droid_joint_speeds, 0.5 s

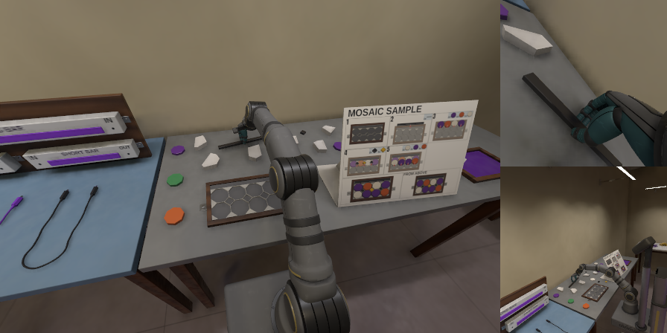R joints 1 42 2 56 6 46 -12, 674 31 868, 0 1 -100, 99 16 0, 12, tips 13 28 104, 18 52 105, 4 52 105. Torso joints 368. Base. Head -12 44. Camera 21 142 1344, 70 -15 -69, -21 -98 0

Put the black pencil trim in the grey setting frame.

[-0.14, -0.74, -0.08, 0.90, -0.10, -0.18, 0.25, 1.00, 0.000, 0.000, 0.000, 0.000, 0.000, 0.000, 0.000, 0.000, 0.000, 0.000, 0.000, 0.000, 0.000, 0.00, 0.00]
